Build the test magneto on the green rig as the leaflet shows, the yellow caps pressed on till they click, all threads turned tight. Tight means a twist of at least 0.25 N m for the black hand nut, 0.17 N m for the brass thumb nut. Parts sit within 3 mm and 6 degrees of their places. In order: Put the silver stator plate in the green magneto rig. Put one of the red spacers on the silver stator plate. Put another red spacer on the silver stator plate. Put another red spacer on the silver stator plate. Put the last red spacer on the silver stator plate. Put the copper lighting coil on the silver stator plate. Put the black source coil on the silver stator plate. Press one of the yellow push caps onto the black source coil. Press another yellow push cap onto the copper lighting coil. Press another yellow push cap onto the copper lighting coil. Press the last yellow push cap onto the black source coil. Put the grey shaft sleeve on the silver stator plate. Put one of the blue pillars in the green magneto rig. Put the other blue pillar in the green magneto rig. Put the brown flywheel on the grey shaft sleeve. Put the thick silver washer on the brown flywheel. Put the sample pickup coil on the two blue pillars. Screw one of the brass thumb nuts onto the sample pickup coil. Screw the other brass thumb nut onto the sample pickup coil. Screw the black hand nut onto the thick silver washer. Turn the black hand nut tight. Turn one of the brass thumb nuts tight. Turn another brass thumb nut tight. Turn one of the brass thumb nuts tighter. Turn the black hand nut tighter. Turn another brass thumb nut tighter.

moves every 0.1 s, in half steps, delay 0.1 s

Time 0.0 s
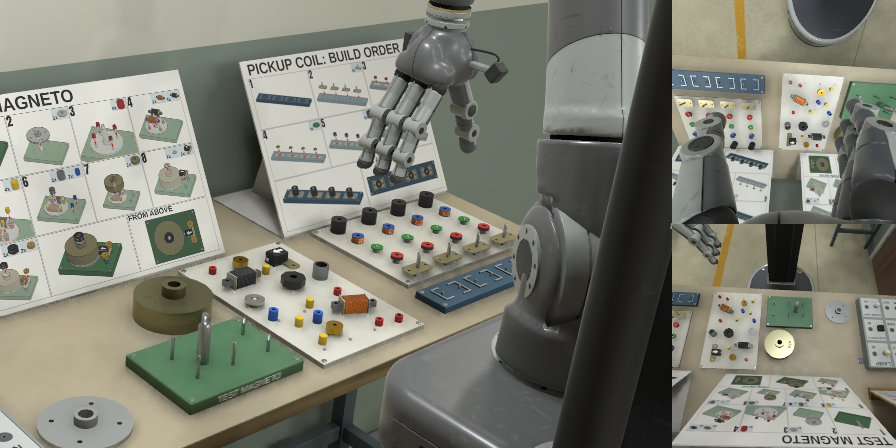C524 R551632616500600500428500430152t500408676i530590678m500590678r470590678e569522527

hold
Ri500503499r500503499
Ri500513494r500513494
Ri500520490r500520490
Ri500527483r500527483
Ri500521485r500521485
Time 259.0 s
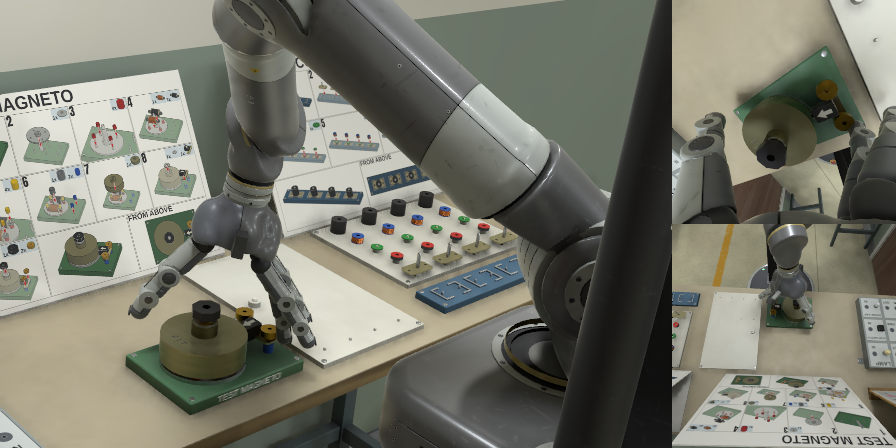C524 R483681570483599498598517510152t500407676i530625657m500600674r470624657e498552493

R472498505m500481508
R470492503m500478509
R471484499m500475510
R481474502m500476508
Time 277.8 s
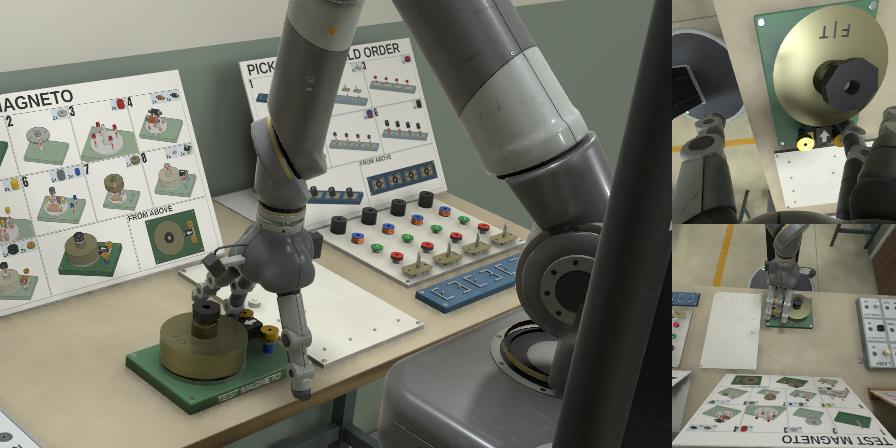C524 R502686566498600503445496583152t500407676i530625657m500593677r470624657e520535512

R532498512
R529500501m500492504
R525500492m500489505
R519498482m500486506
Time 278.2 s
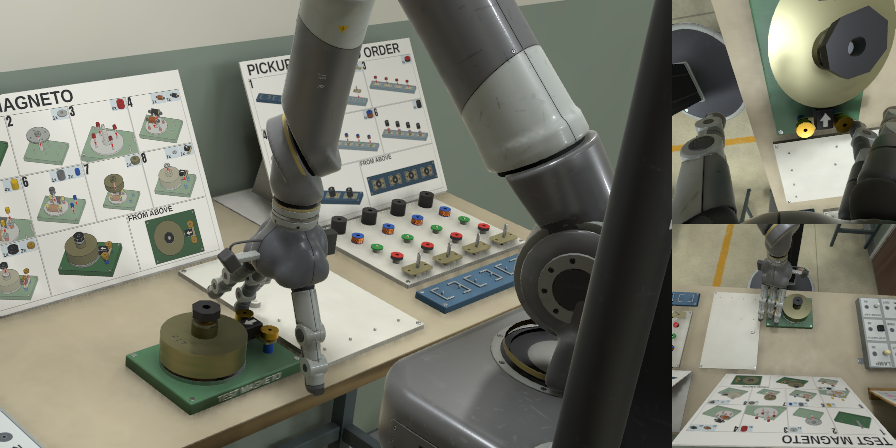C524 R507686568498600503447496585152t500407676i530625657m500601673r470624657e522534514

R514494477m500483507
R513490479m500481508
R514486483m500479509
R507480487m500483507
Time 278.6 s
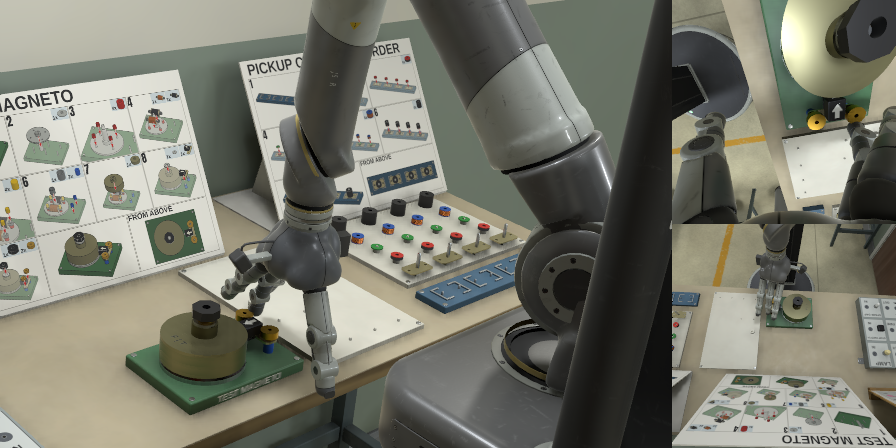C524 R511684565498600503450496586152t500407676i530625657m500590678r470624657e525531511

R495474495m500498501
R464482487m500507498e487498468
R436498476m500510496
R449524481m500507497
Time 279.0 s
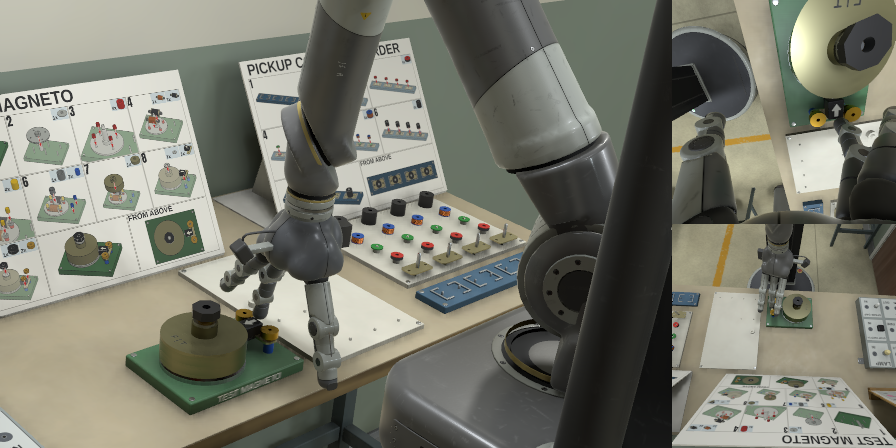C524 R506680563498600503448496585152t500407676i530625657m500586680r470624657e523530505

R483540496
R505528512
R510508517
R507500520
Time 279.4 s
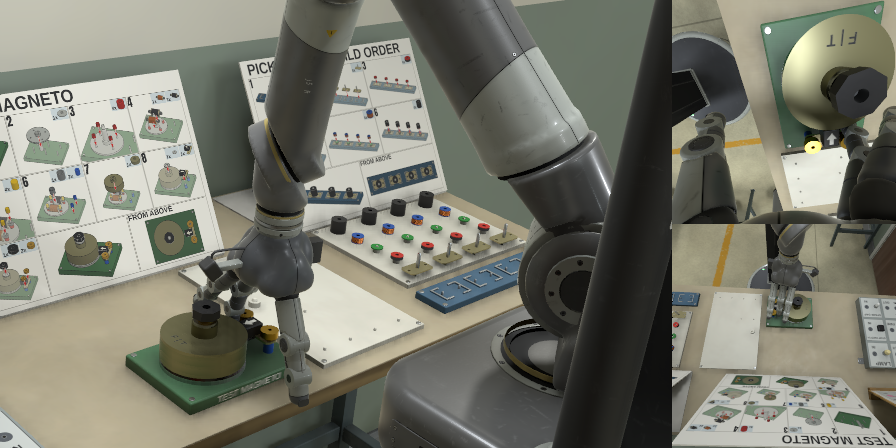C524 R502686562498600503447497585152t500407676i530625657m500590678r470624657e519534509

R508500525
R514500526
R521500526m500506498
R529500524
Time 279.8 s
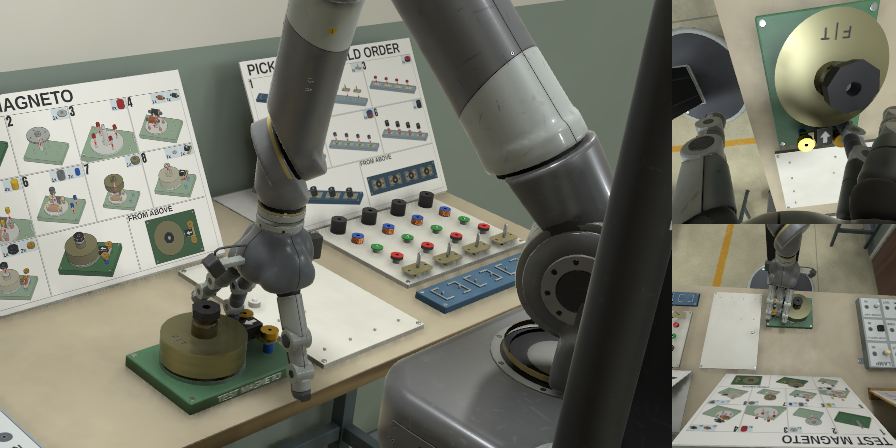C524 R502686565498600503444496583152t500407676i530625657m500591678r470624657e520535512

R533500516
R531500501m500493504
R523500491m500490505
R517498481m500487506
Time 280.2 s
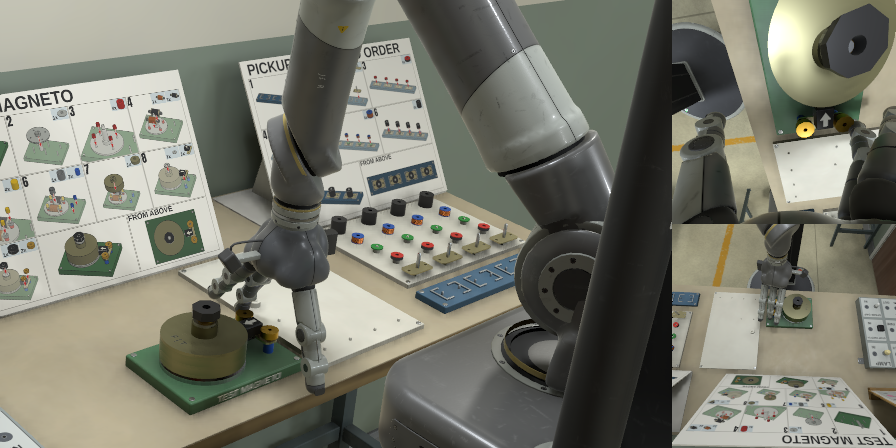C524 R508686568498600503447496585152t500407676i530625657m500601674r470624657e522534514

R514494477m500484507
R514490477m500482507
R515486481m500480508
R507480487m500482506
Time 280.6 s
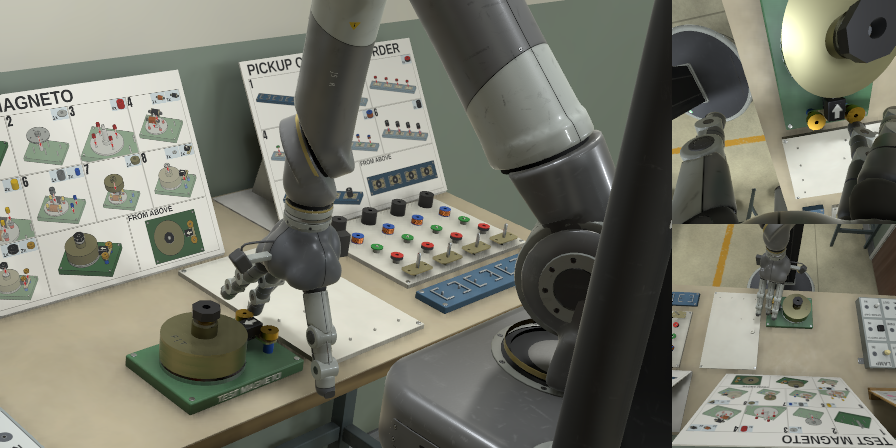C524 R511684565498600503450496586152t500407676i530625657m500592677r470624657e525531511

R495474497m500496501
R464484489m500506498
R436498476m500509497
R449522481e462522487
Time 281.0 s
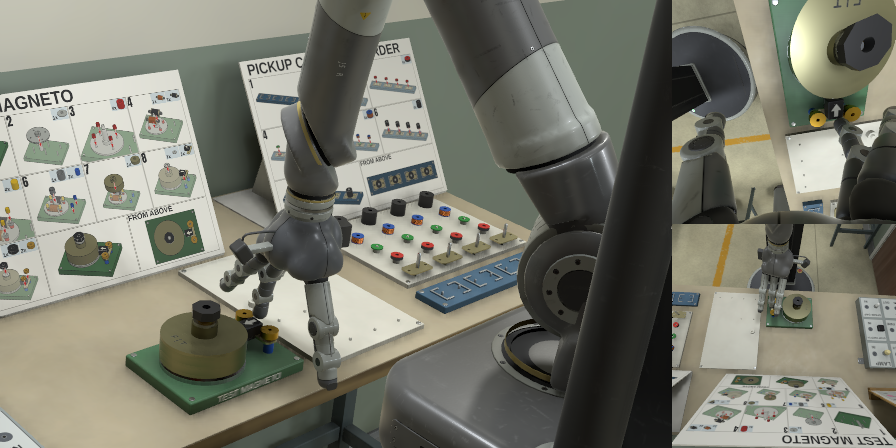C524 R506680563498600503448496585152t500407676i530625657m500586680r470624657e524530506

R483540494
R506528510
R512508517m500501500
R507500520
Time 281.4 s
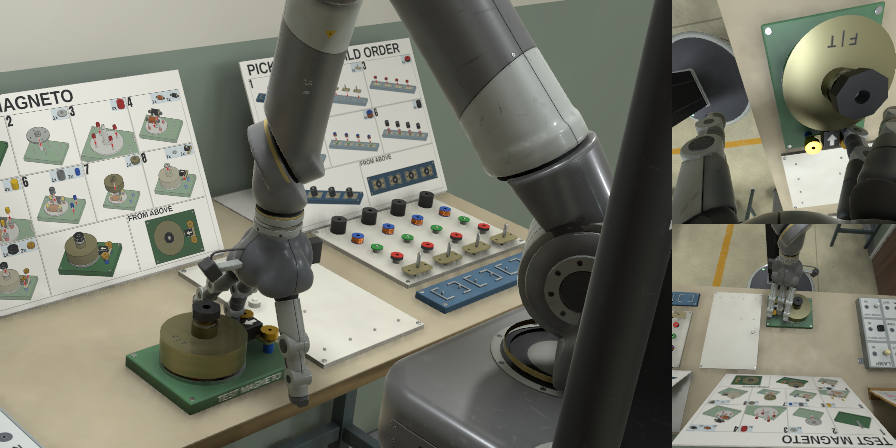C524 R502686562498600503447497585152t500407676i530625657m500589679r470624657e519534509

R508500527m500503499
R514500528m500505498
R521500526m500506498
R528500519m500503499
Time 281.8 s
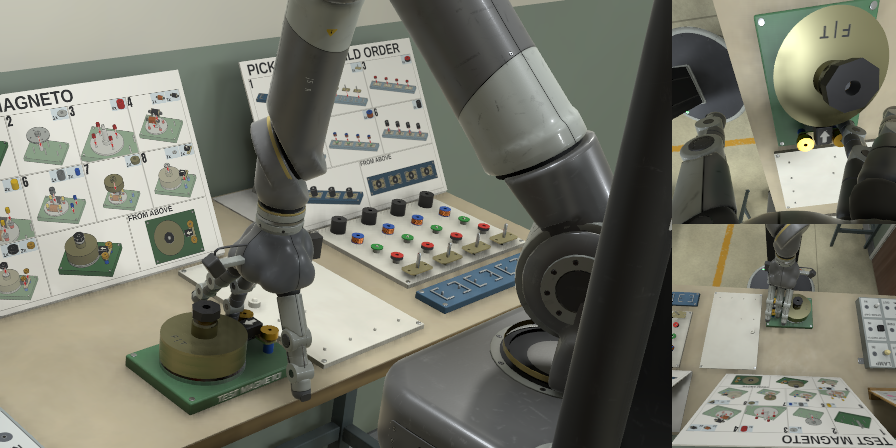C524 R502686566498600503444496583152t500407676i530625657m500592677r470624657e520535512

R530500511
R529500501m500492503
R525500492m500489505
R519498482m500486506
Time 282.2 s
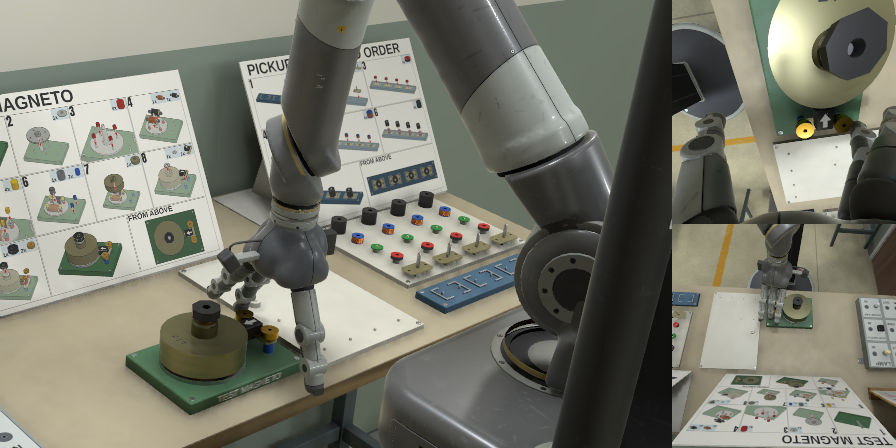C524 R507686568498600504447496585152t500407676i530625657m500601673r470624657e522534513

R514496477m500483507
R516492477m500480508
R519486482m500476510
R514480485m500474510
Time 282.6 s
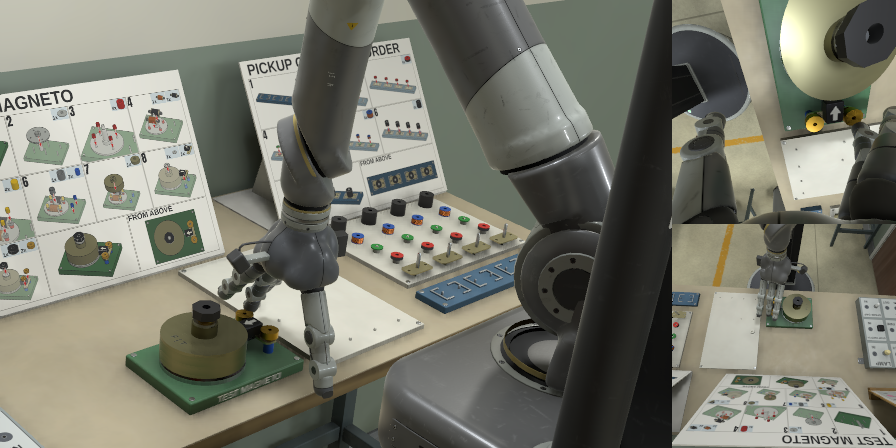C524 R511684566498600504449496586152t500407676i530625657m500599674r470624657e525531511

R496476493m500481507
R462484487m500503499
R436498476m500510497
R447524479m500512496
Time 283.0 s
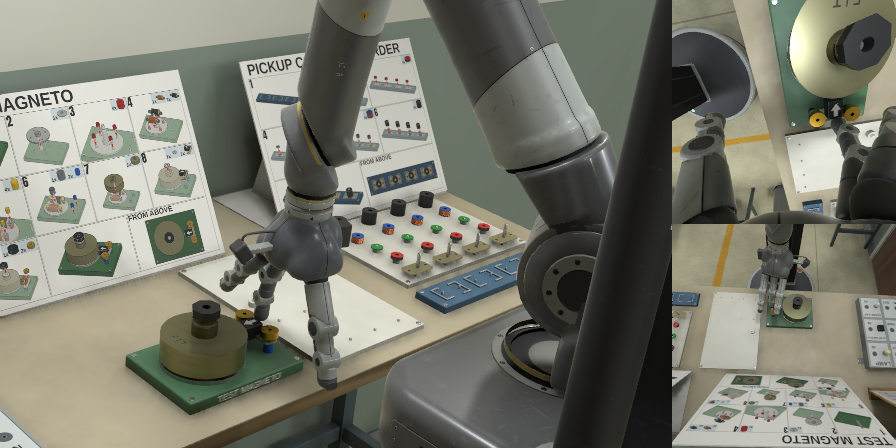C524 R507680563498600503449496586152t500407676i530625657m500582681r470624657e524530506

R481540493
R505528512m500503499
R512508517
R507500520
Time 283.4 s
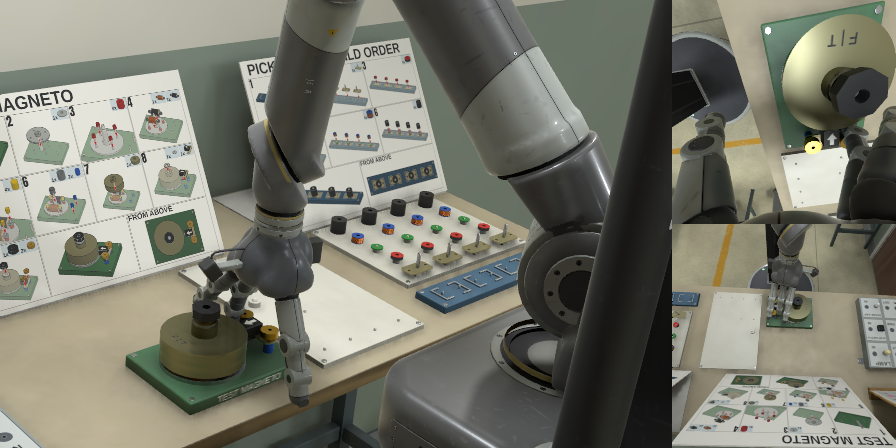C524 R502686562498600503448497585152t500407676i530625657m500590678r470624657e520534509

R506500526
R512500528e496506509
R521502526m500507497
R527502525m500509496
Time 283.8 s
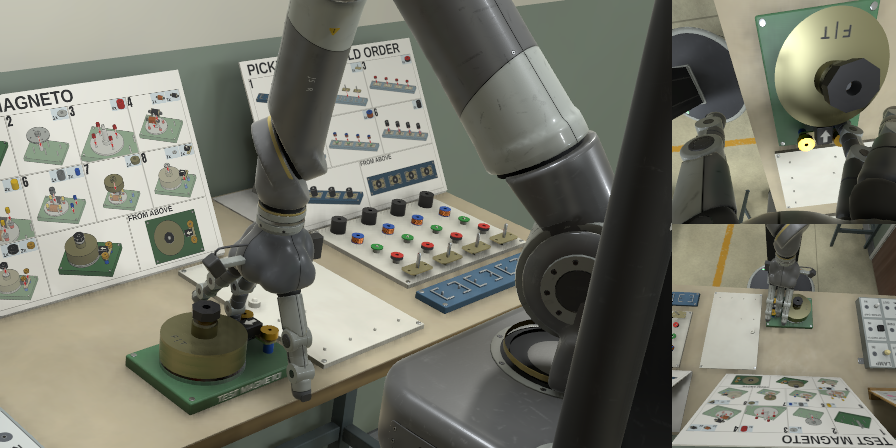C524 R502686564498600503444496583152t500407676i530625657m500583681r470624657e520534511

R533502525m500511496
R540502522m500513495
R545500519m500513495
R544498513m500512495
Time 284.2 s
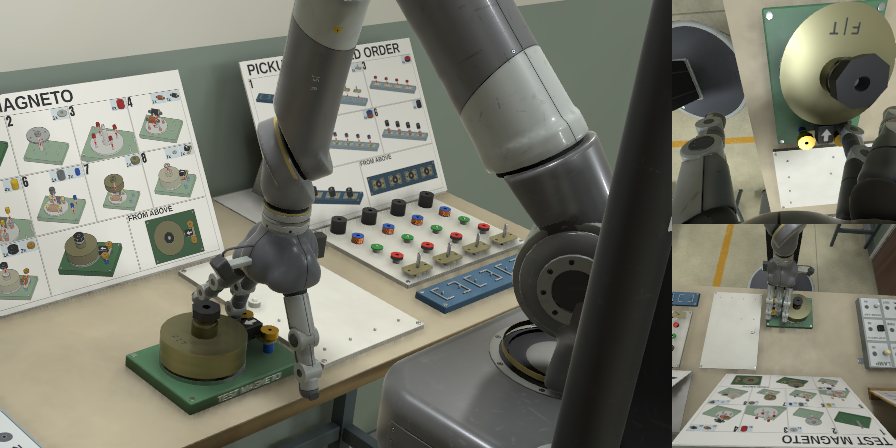C524 R504686564497600503439496579152t500407676i530625657m500588679r470624657e522533513

R541492508
R543486510m500506497
R546480513m500503498
R541474518m500503498
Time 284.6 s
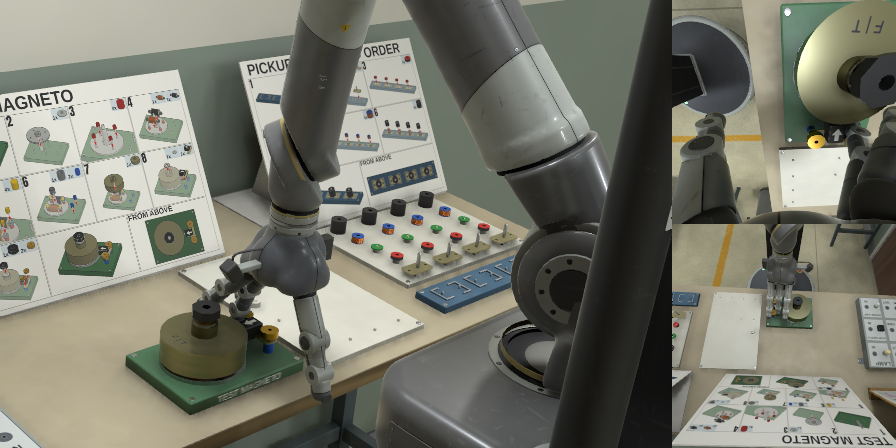C524 R507685562499600501437499578152t500407676i530625657m500595676r470624657e524532512

R536464521m500500499
R532466520m500498501
Rm500498501
Rm500496502
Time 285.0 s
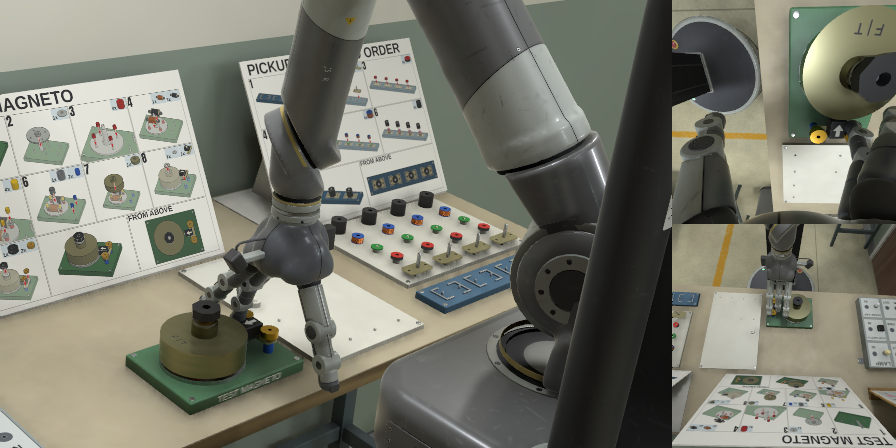C524 R508682562500600498436502577152t500407676i530625657m500597675r470624657e525531511

Rm500495502
R528490519m500494502
R513494514m500493503
R497498505m500493503
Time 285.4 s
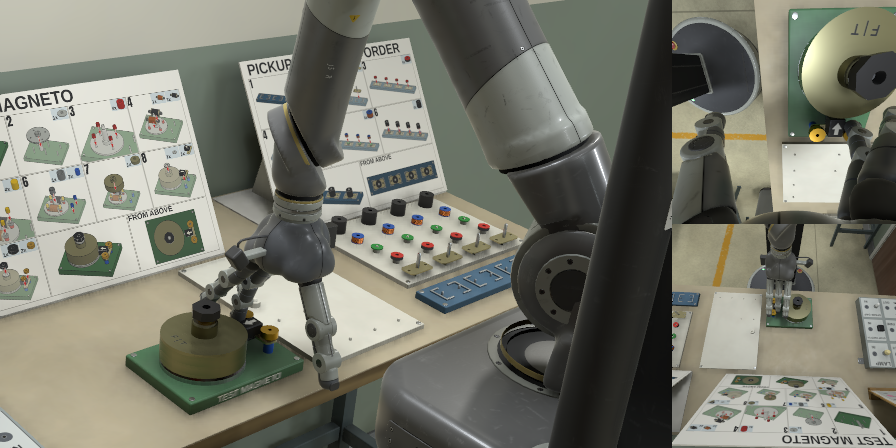C524 R507682562499600498436501577152t500407676i530625657m500595676r470624657e525531510

R486502499m500493503
R481504495
R481494495
R483484496
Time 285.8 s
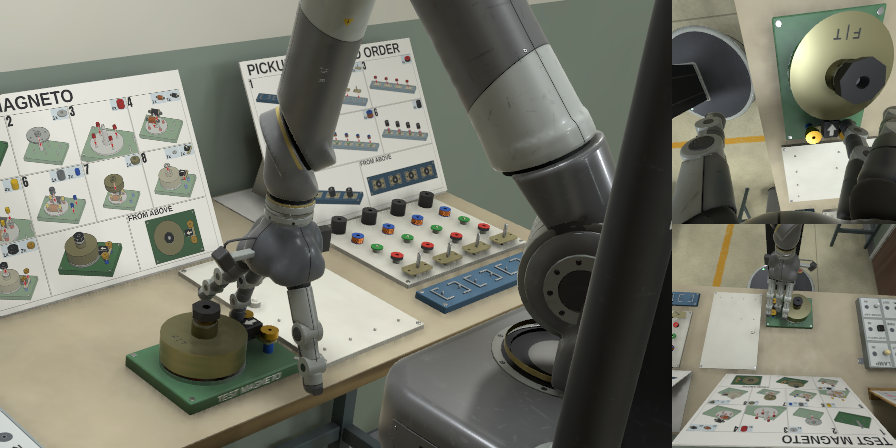C524 R504682561499600502445497584152t500407676i530625657m500589679r470624657e523531507

R491486496m500501500
R498494500m500503499
hold
hold
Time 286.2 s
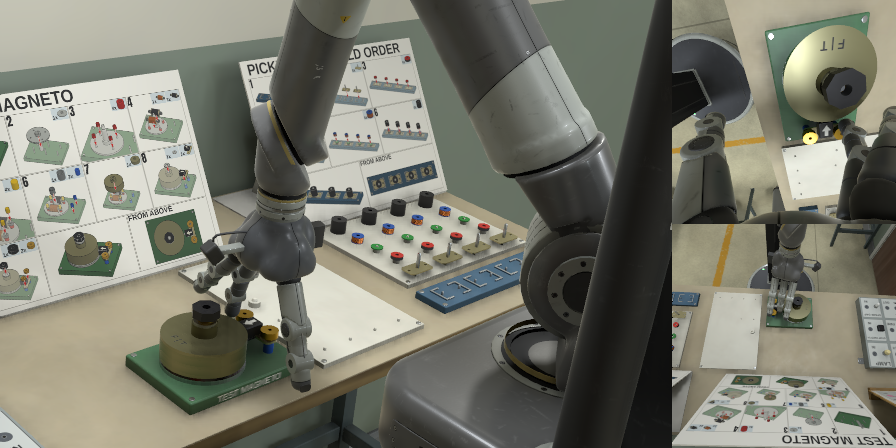C524 R502680561498600503448496585152t500407676i530625657m500589679r470624657e523531505

R502482500t500505500m500497500
R501464504500504498500t500512500m500488500
R500448510503518497500t500511500
R494444517504532493500t500510499m500490499e493496451
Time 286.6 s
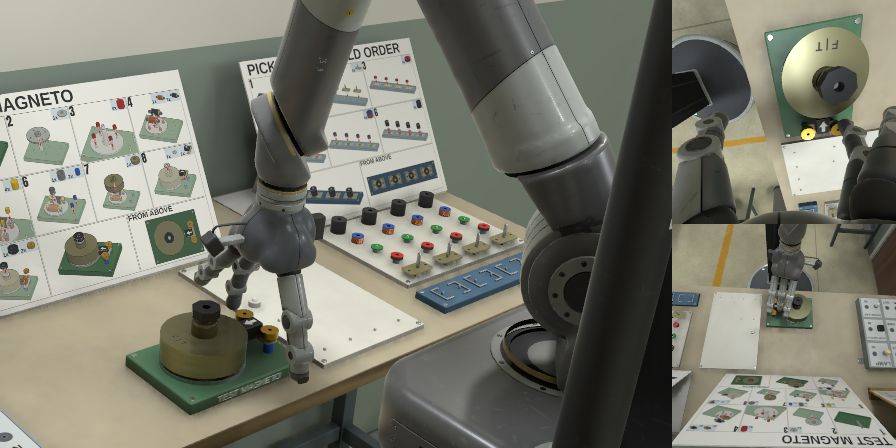C524 R502675561499600504450496587142t500416677i530625657m500581679r470624657e526528500

R489452526506548485500t500508499m500490499
R483464535507562481500t500507499m500489499
R482472539505570479500t500506500m500489500
R484476541502572476500t500507500m500488500
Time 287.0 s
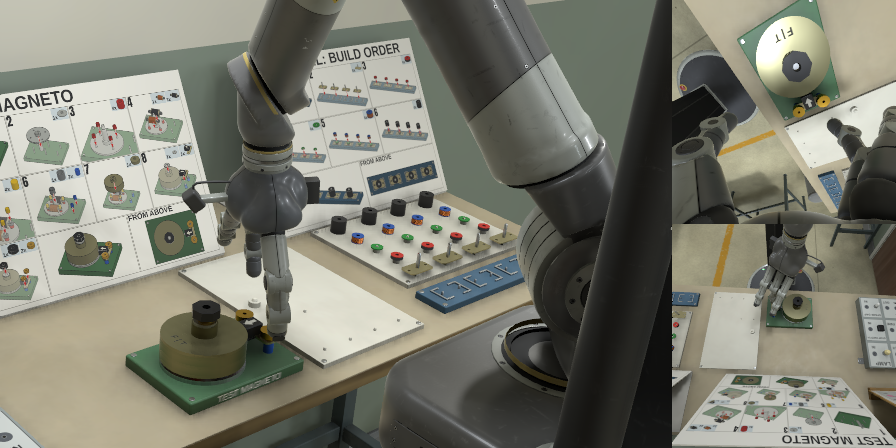C524 R499665568511599506488495599119t500425676i530625657m500568678r470624657e515535491

R483478543499572477500t500508500m500487500
R485480544497572479500t500508500m500488500
R487482544493572480500t500509500m500488500
R487486544488572481500t500509500m500488500
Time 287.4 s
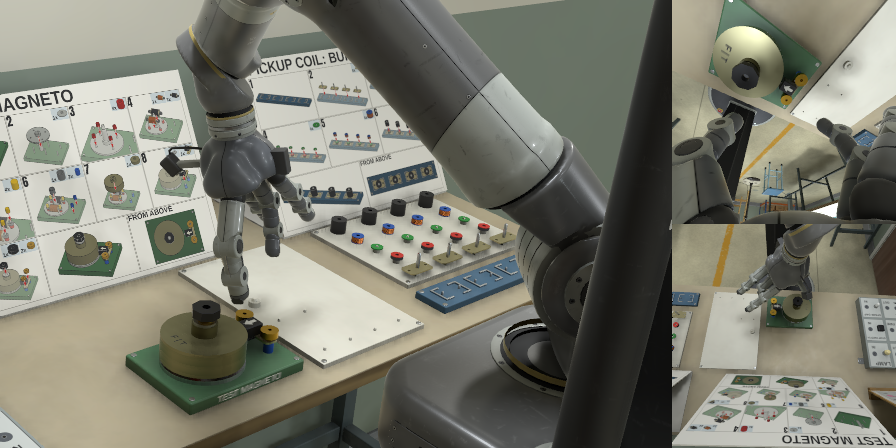C524 R496659576528596494541494591096t500433676i530625657m500553678r470624657e500550498

R488510542488570483500t500509500m500488500
R491536539487562485500t500510500m500488500
R495560528490542491500t500510500m500488500
R499572514495522497500t500510500m500488500e483562545
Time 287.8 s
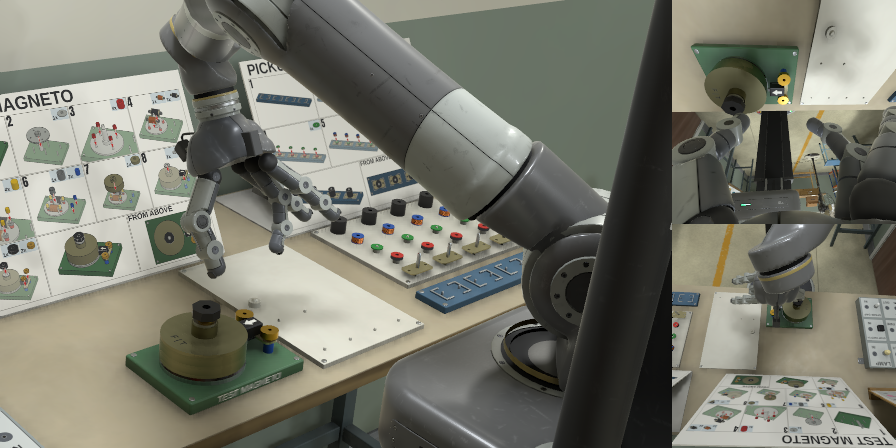C524 R494663584532590471578492561071t500444676i530625657m500538678r470624657e494566516

R500562502t500511500m500489500e485546521
R500542500500502502500t500512500m500495500e490528508
R502522500t500512500m500496500
Rt500512500
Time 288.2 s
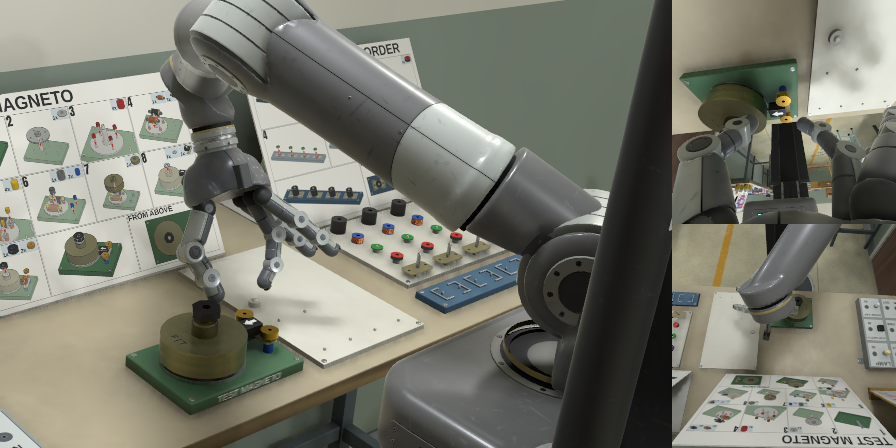C524 R494675585530590467582493556048t500456676i530625657m500527678r470624657e492573519

R500500500t500512500
Rt500503499m500495499
Rt500510497i500495504m500483495r500495504
Rt500502499i500500499m500498499r500501500
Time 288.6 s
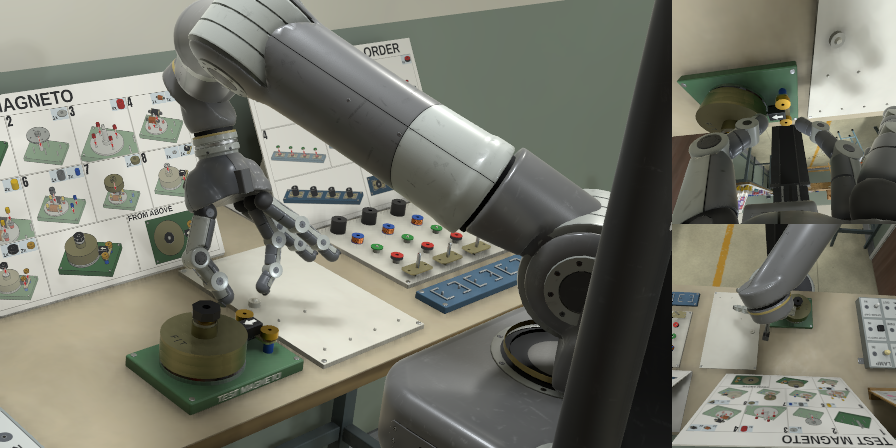C524 R494675585530590468582493557033t500467676i530624657m500523677r470624657e492573519

Rt500510498i500497503m500492497r500497503
Rt500502501i500503498m500510503r500503498
hold
hold
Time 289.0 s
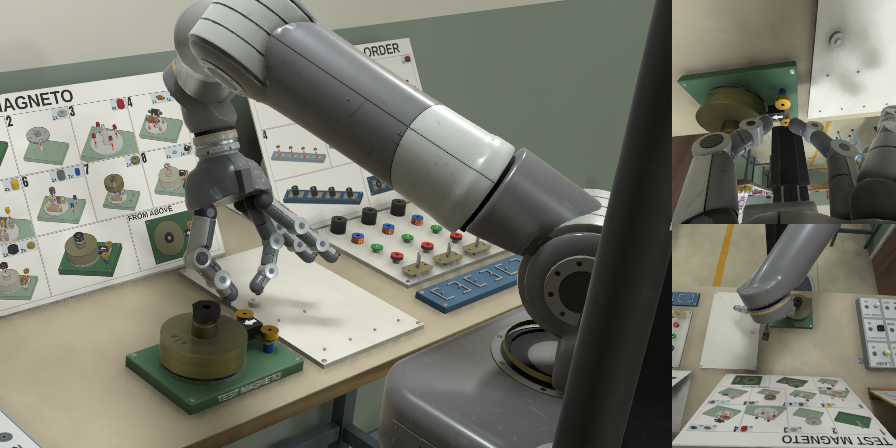C524 R494675585530590468582493557023t500473675i530624658m500520677r470624658e492573519

hold
hold
R500514500
R500528500
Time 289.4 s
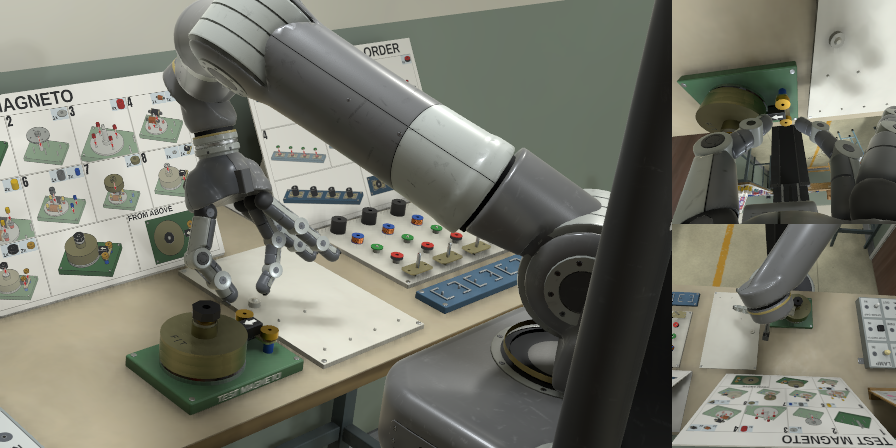C524 R494675585530590468582493557030t500472675i530625657m500525678r470625657e492574519

R500536500
R502538500500500500500
R502532499
R500520500500500500500
